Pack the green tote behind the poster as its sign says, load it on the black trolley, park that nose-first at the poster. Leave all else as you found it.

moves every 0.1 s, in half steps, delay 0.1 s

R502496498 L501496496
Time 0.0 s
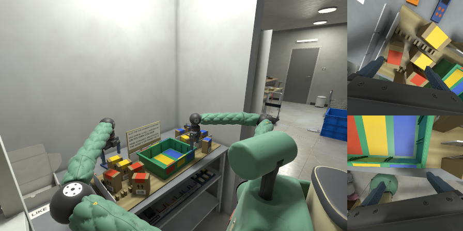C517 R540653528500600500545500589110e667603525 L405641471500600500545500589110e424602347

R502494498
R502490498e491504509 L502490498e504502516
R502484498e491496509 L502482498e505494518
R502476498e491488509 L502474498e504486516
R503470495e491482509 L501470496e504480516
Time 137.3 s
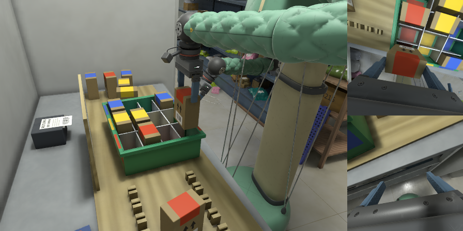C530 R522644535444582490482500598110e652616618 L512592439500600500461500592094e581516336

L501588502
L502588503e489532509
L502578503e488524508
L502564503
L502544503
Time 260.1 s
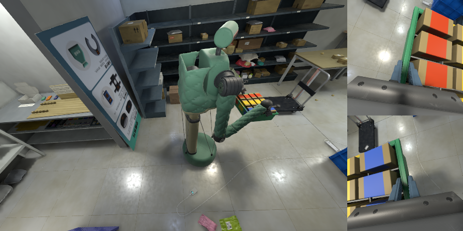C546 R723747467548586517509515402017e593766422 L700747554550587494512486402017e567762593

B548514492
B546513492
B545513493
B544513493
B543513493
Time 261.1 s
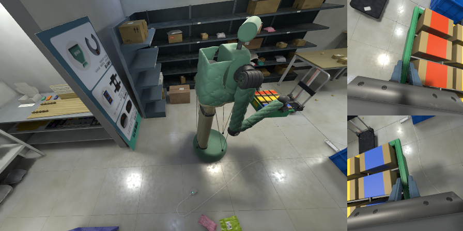C546 R765747476549586515504515401017e633766438 L746747564549587491507486401017e616762610

B534510494
B533510495
B531510495
B530509495
B527508495
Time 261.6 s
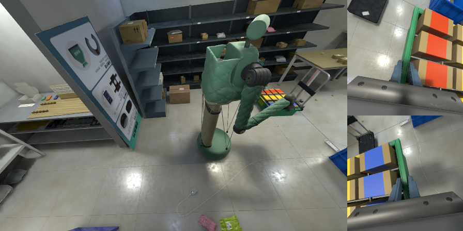C546 R782747480549586514502515401017e652766444 L766747568549587490505486401017e638762618

B526507496
B524507497
B523507497
B520506496
B518505497
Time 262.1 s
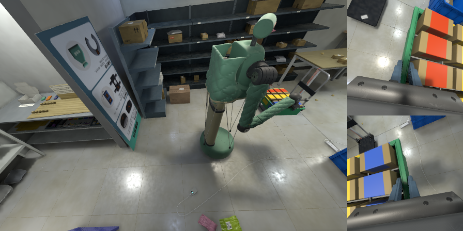C546 R793747481549586513500515401017e661766448 L777747570549587489504486401017e649762621

B517505497
B515505498
B513504498
B511503498
B509503498
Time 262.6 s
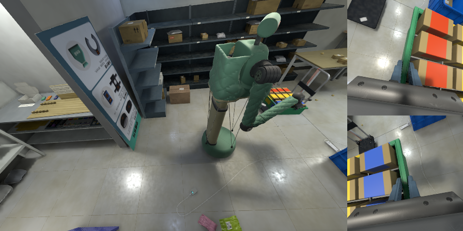C546 R801747483549586513500515401017e669766450 L786747571549587489503486401017e659762623

B507502499
B506502499
hold
B502501500
hold
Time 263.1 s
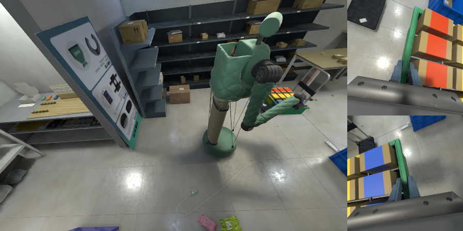C546 R803747483549586513499515401017e672766451 L789747572549587489502486401017e663762624

hold
hold
B501500500
B503500502
B506499504
B510498507
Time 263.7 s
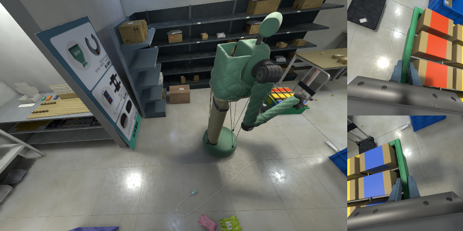C546 R804747483549586513499515401017e673766451 L789747572549587489503486401017e663762625

B515497510
B519497512
B522497514
B525496517
B529496519
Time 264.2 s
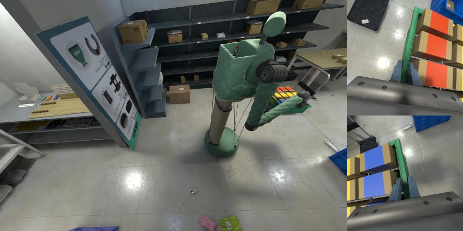C546 R814747488549586514503515401017e684766451 L796747576549587491506486401017e668762624

B533495521
B536495523
B538494525
B540494527
B544494529
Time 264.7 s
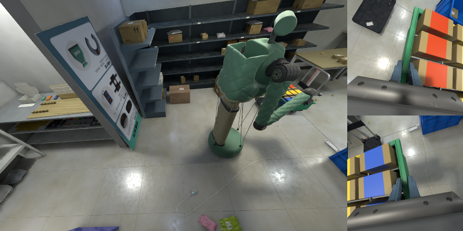C546 R833747498548586518510515402017e706766452 L808747584550587494514486402017e677762623

B546494530
B548494531
B549493532
B551493533
B552493534
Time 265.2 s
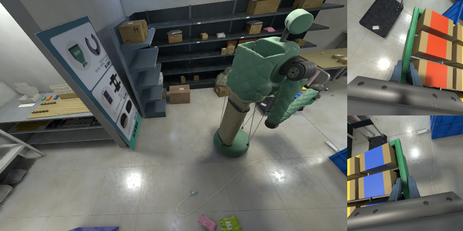C546 R859747516545586523521515403017e738766455 L825747599550587500524486404017e691762622

B553493534
B555493536
B554493536
B555493536
B555492535
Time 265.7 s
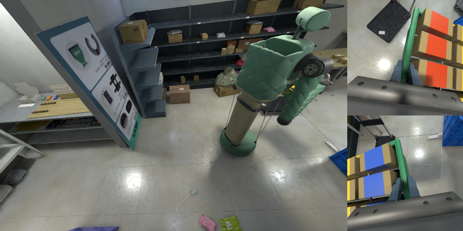C546 R886747539542586529533515407017e773766464 L842747617550587506536486408017e706762624

B553492535
B552493535
B552493534
B551493533
B549493532
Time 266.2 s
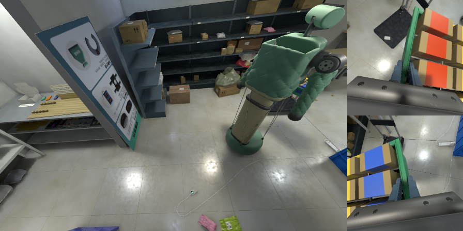C546 R910747565538586534544515412017e808766477 L857747637548587512547486413017e721762627

B548494531
B545494529
B544494528
B540494526
B537495524
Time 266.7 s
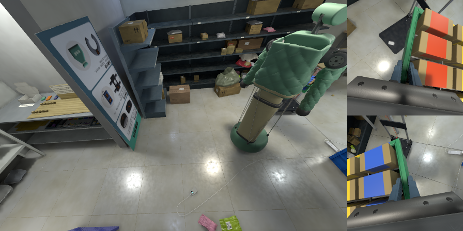C546 R930747593534586538555515418017e841766494 L869747658547587518557486419017e735762632

B535495523
B531495521
B529496519
B524497516
B521497514
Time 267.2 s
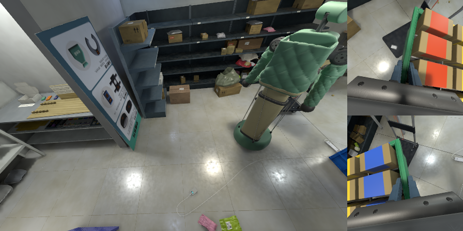C546 R940747610531586540560515422017e856766504 L874747671545587521563486424017e742762635

B517497511
B514498509
B510498506
B506499504
B502499502
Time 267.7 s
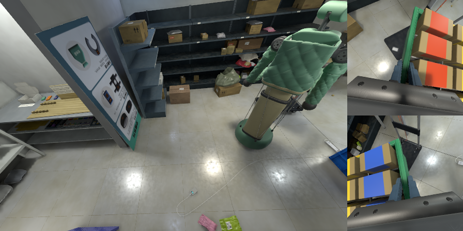C546 R945747620530586541563515424017e865766511 L877747678545587523566486426017e746762638

B502496503
B505491507
B509485512
B513479516
B516473520
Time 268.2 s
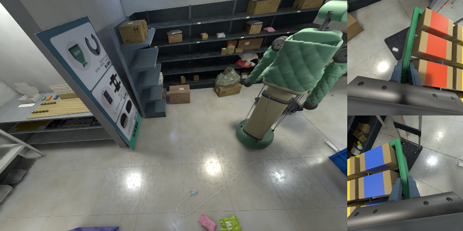C546 R947746622529586542565515425017e870766512 L877747679544586524567486427017e749762636

B519468525
B523463529
B526459533
B530454536
B531450539
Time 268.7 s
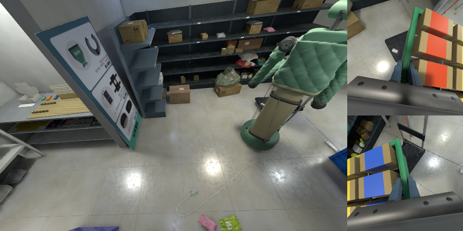C546 R960747630525586545571515432017e894766513 L886747680542587528574486434017e762762625

B534447541
B536443545
B539440547
B540438549
B541438549
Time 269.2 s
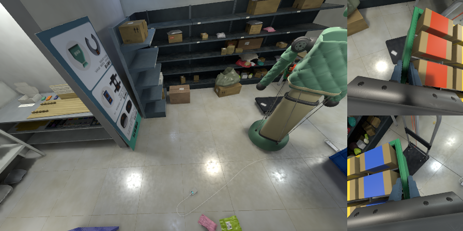C546 R979747645518586548581515443017e932766519 L898747683537587534583486446017e784762609

B541436550
B542435551
B542436551
B542436551
B542436551
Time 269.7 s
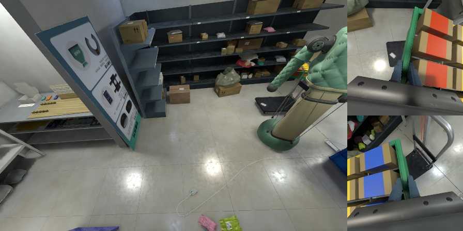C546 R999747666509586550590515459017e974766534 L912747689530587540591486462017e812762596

B540437550
B538440547
B537442545
B534447541
B532451539
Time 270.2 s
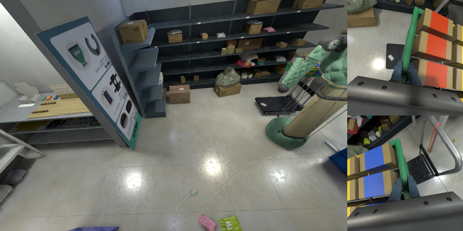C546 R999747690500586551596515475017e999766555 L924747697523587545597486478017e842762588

B529455536
B526458533
B523462529
B520468525
B517473521
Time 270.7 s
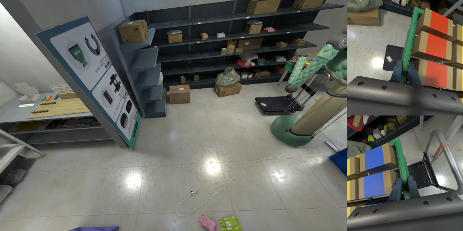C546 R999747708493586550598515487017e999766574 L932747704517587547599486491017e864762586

B513478517
B509485512
B506491508
hold
hold
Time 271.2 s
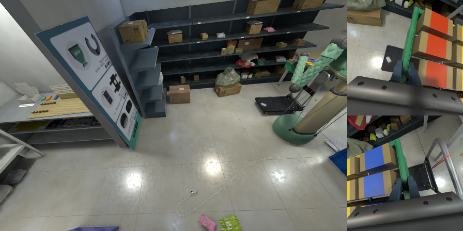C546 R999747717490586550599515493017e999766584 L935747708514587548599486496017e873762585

hold
hold
hold
R503498500500500500500 L503498500500500500500
R501502498 L501502498
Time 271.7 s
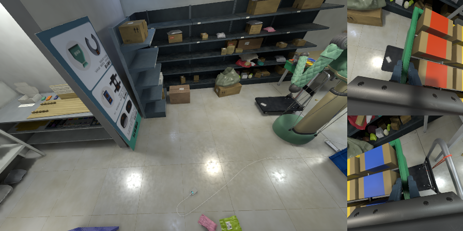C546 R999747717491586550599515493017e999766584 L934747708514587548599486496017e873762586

R501508496e497516507 L501508498e505518507
R498514496e495534509 L499514494e505536509
R498530496e497546510 L499530494e505548507
R500538497e499546504 L500540497e503546503
R501538496e499544502 L501540498e503544503
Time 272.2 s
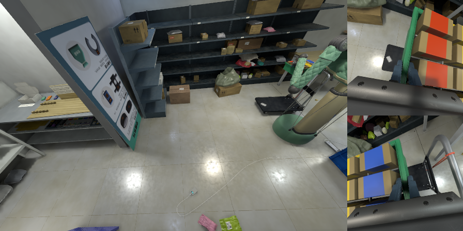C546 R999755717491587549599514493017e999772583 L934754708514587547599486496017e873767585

R501534496e498544506 L501534496e503546505
R501526496e497542510 L501526496e505544509
R501530496e497544507 L501528496e504544508
R501532496e498544506 L501532496e502546507
R500530497e498544509 L501530496e504546508
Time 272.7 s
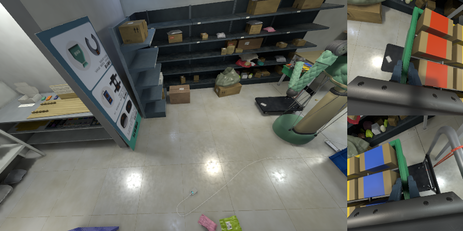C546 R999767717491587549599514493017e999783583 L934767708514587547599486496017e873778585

R500522497e497544513 L500524497e505546509
R499510494e497538516 L500510497e506540515
hold
L501486496
hold
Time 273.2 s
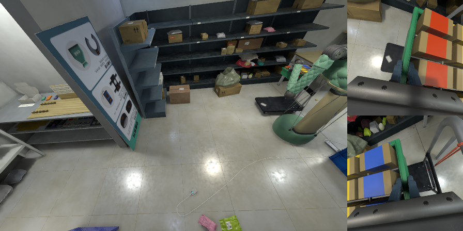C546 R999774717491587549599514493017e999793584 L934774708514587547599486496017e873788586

hold
hold
R488498498503498505500 L511500499503500493500
R479514501504498508500 L519514502506502489500
R475540503502498510500 L517540504
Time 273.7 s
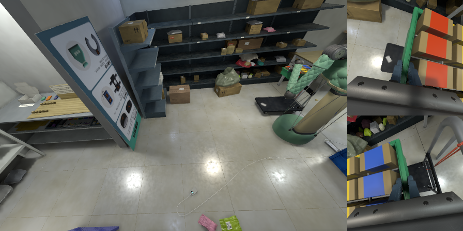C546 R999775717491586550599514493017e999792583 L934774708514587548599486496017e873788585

R471564504 L516562505
R470586509501496508500 L514586509
R468600510 L514600509
R468604510 L514604509
R468606508499496507500 L513606506501502493500
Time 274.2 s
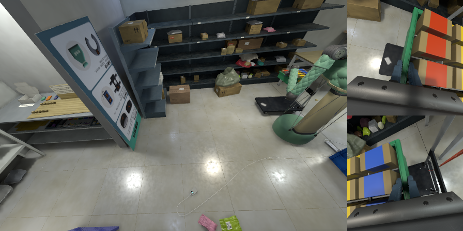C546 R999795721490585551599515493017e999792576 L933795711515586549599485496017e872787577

R469608506 L513608506
R469606506499496507500 L515606504501502493500
R472608506499496507500 L517608504
R473608504 L517606504501502493500
R474608500 L519606502502502491500
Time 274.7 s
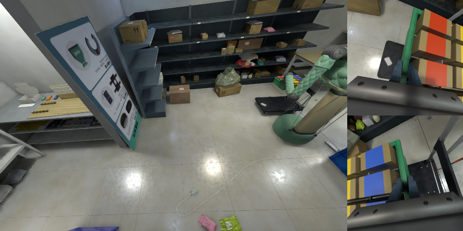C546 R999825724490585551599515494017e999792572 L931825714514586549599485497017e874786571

R474604497 L519602502
R475608495 L520606501
R477604497 L520602501
R477608494499496507500 L523606498
R477606494 L523604498
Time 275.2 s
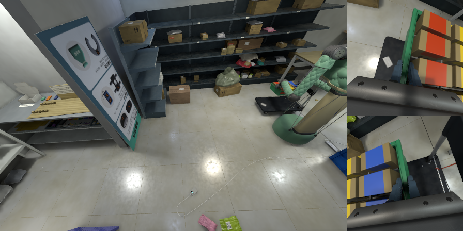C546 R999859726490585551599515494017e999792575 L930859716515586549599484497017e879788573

R478604492 L522604495
R478604492 L522602495
R478608492 L523604498
R478606492 L524602499
R478604492 L523602498
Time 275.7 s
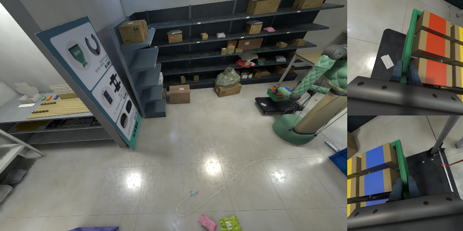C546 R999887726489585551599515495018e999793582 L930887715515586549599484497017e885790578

R477602494 L523602498
R479592494 L523590498
R479576494 L525574497
R479550494 L524548499
R479524494 L524524499
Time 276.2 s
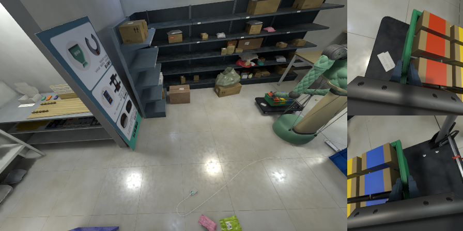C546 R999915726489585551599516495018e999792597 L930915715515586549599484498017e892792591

R479502494 L523500500
R478492495
hold
hold
R481496495 L524492502
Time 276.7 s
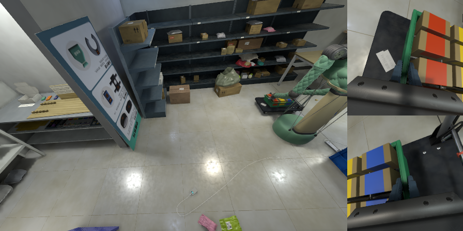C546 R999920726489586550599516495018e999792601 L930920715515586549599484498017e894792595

R479504494 L526500500
R481514492 L526512500
R481518492 L524516499502504494500
R484516495501498506500 L521516499
R488510496 L515512497
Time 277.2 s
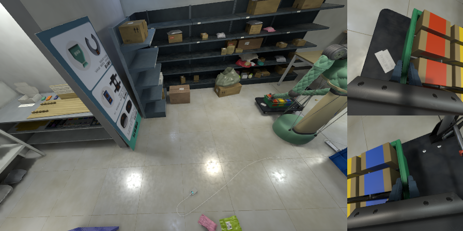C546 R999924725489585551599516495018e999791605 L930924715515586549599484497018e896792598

R495504496 L510504500
R500502497 L503502497
R501504496 L501502496
hold
hold
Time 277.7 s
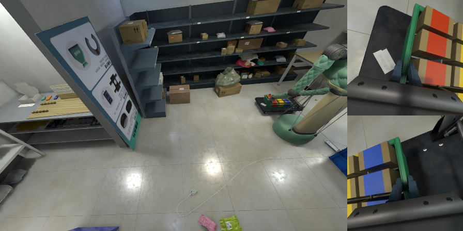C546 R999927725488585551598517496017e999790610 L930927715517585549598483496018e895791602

R502504494499500502510 L498504496500500497510
R505506494499500502504 L495504496500500497504
hold
R505502494 L498500496
R501482496 L500482497
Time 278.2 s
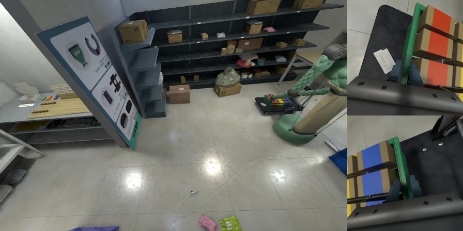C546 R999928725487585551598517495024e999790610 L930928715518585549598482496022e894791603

R503462497 L500460497
R501430496 L500428497
R499404494 L501404496500502500500
R502390491503494497500 L507390495502506504500
R502390488502488491500 L512388494502512510500e463492447
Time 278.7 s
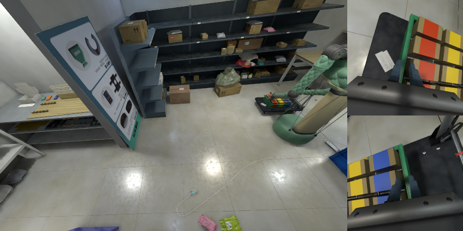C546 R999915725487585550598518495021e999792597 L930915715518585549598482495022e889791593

R501394483501480486500 L525392492503520515500
R498398480501472480538 L532394492505528519538
R500404477502468478500 L537398489504532521500
R500404474502468478500 L537398489504532521500
R500404472500468477500 L537398489504532521500
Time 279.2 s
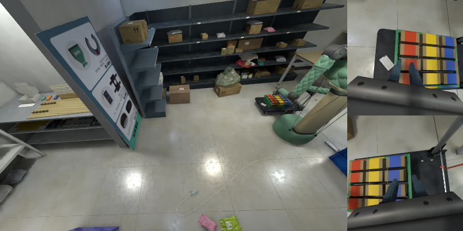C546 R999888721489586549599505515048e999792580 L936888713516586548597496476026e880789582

R499404473500466477500 L536398488505534522500
R500402474500466477500 L537396489504534524500
R500402474500466477500 L539396488502534523500
R499402473499466479500 L539398488501534521500
R499402476499466479500 L534398489502532520500
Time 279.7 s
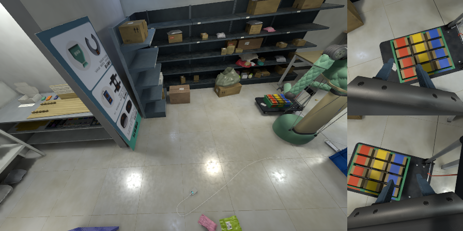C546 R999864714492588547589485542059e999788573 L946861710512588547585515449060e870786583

R499404476501466480500e563480502 L536398491502532520500
R499404476501468480500 L537400489501534521500
R500404474499468479500 L537400489501534521500
R502400476499466479500 L540400486501534521500
R509406476498466480500 L547406487502534520500
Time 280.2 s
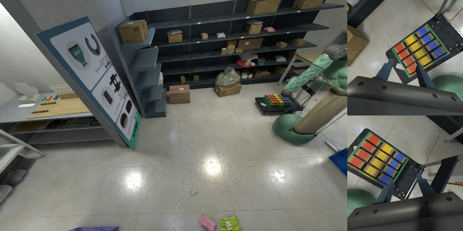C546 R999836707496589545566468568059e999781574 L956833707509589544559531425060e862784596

R517410475498466480500 L555412486502534520500
R529412477496466479500 L565418483501534521500
R539416478496466479500 L575424481499534520500
R552424478498466480500 L582432482499534520500
R560428480498466480500 L583438480499532520500
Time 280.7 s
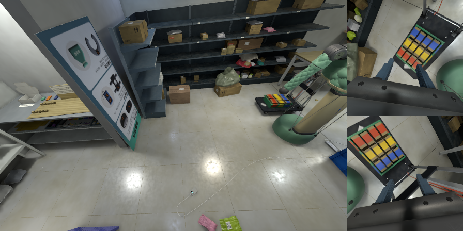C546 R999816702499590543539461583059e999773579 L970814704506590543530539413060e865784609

R566428479497468482500 L583438480499532520500
R562434481497470482500 L578442481499532517500
R548448485497476485500 L561454485500524513500
R530464491498484490500 L537470489498516509500
R513482493498492496500 L518484494
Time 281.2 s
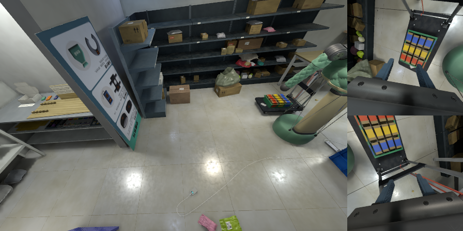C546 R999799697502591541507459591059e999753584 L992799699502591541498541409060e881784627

hold
hold
hold
hold
hold
R497496500 L497496497
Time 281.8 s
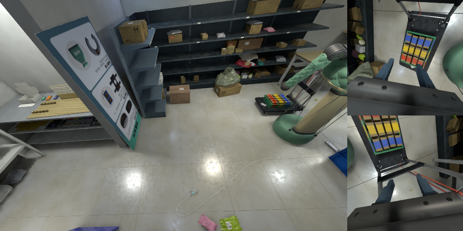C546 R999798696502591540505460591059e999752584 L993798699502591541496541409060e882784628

hold
R497498500 L496496499
hold
hold
hold
R498492499 L498494499
